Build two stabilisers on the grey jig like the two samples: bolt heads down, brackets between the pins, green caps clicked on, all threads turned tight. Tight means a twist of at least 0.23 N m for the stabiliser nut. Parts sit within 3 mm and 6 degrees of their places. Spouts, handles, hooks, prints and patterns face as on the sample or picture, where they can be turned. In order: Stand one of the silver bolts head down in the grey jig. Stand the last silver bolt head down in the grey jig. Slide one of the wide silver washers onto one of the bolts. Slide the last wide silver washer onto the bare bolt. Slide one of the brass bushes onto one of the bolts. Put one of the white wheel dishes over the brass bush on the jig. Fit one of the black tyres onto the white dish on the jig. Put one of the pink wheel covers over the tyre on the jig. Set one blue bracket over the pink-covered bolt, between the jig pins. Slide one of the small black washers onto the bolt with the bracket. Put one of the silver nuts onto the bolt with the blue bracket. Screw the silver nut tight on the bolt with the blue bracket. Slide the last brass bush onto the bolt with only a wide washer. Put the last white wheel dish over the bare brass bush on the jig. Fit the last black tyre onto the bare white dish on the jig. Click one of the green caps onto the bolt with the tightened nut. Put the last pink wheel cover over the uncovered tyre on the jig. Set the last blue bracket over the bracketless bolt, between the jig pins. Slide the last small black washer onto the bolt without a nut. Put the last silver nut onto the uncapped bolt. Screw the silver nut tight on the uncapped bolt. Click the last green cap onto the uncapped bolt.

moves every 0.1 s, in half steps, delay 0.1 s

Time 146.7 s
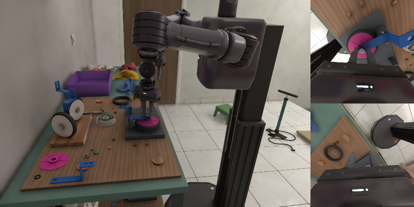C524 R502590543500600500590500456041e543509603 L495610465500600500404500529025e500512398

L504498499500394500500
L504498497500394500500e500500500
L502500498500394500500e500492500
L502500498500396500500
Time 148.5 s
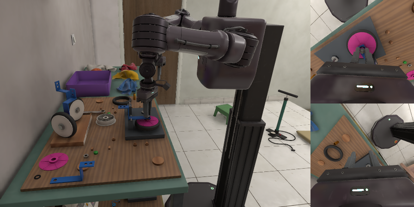C524 R502590543500600500590500456041e543509603 L495610465500600500442500419015e500513397

L504500497500604500500
L504500497500606500500e502476510
L504500497500606500500
L504500497500606500500
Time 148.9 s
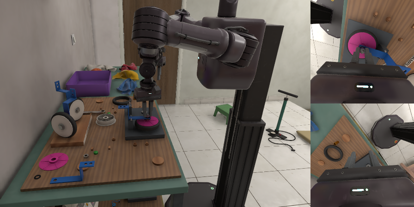C524 R502590544500600500590500456041e543509603 L495610465500600500401500485015e500508399

L502500498500608500500e502478512
L502500498500606500500
L502500498500606500500
L502500498498606500500e503474518
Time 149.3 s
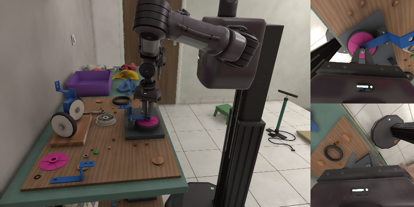C524 R503590544500600500590500456041e543509603 L495610465500600501421500561015e501504401

L501500496498606500500
L501500496500606500500
L501500496500608500500e505474517
L501500496500608502500
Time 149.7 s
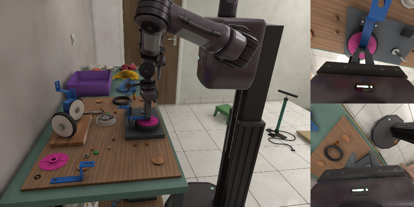C524 R503590544500600500590500456041e543509603 L495610465501600500491500600015e502498404

L502500498500606502500
L502500498498606502500e507474525
L500500498498606502500
L500500498500606502500
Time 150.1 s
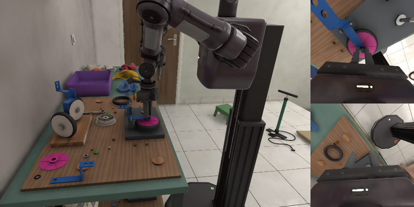C524 R503590544500600500590500456041e543509603 L495610465501600500566500575015e504492408

L500500498500606502500
L500500498500606502500e502492512
L500500498500606502500e501498504
L500500498500606502500e498504500
